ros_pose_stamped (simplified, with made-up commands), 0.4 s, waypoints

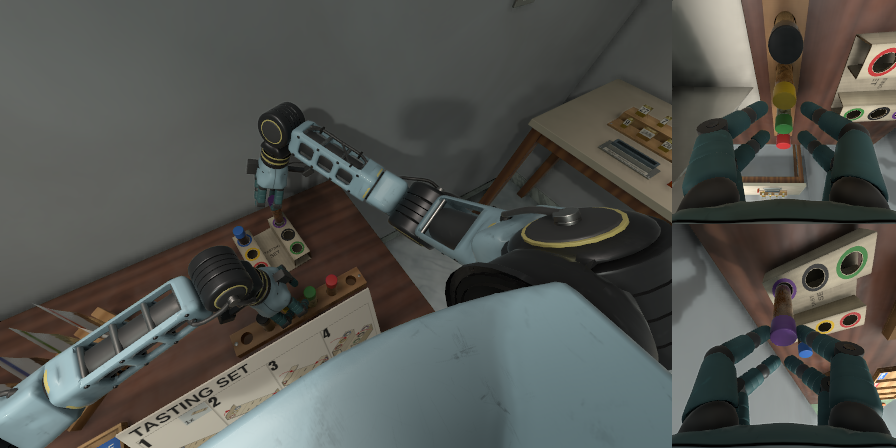R 557 -115 931, 12 32 -94, -94 35 0, 22, tips 19 -19 131, 19 19 131, -19 8 128, -19 -12 129. L 314 -57 907, -1 -34 -94, 100 -4 0, 33, tips 19 25 131, 19 -24 131, -19 -24 131, -19 24 131. Base. Camera 113 -38 1472, 45 -29 -84, -54 -84 0
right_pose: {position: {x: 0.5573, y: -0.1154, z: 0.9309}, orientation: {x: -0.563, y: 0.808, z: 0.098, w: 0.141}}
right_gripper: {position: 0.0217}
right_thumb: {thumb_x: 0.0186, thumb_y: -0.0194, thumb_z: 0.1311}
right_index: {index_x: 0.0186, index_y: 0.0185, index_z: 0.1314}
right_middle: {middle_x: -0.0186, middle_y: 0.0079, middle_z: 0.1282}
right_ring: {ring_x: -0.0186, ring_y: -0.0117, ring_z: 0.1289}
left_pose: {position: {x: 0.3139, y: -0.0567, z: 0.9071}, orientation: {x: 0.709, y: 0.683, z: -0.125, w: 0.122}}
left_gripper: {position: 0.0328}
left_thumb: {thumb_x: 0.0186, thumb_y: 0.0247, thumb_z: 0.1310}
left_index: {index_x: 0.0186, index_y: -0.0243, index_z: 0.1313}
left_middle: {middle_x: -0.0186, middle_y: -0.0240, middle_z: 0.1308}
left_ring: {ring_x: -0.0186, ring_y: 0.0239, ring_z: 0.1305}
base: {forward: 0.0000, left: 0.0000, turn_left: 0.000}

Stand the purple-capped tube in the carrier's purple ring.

right_pose: {position: {x: 0.5569, y: -0.1160, z: 0.8984}, orientation: {x: -0.560, y: 0.810, z: 0.100, w: 0.145}}
right_gripper: {position: 0.0056}
right_thumb: {thumb_x: 0.0186, thumb_y: -0.0127, thumb_z: 0.1292}
right_index: {index_x: 0.0186, index_y: 0.0079, index_z: 0.1278}
right_middle: {middle_x: -0.0186, middle_y: 0.0076, middle_z: 0.1277}
right_ring: {ring_x: -0.0186, ring_y: -0.0114, ring_z: 0.1288}
left_pose: {position: {x: 0.3131, y: -0.0573, z: 0.8908}, orientation: {x: 0.710, y: 0.683, z: -0.125, w: 0.122}}
left_gripper: {position: 0.0331}
left_thumb: {thumb_x: 0.0185, thumb_y: 0.0250, thumb_z: 0.1310}
left_index: {index_x: 0.0186, index_y: -0.0247, index_z: 0.1312}
left_middle: {middle_x: -0.0186, middle_y: -0.0239, middle_z: 0.1307}
left_ring: {ring_x: -0.0186, ring_y: 0.0236, ring_z: 0.1307}
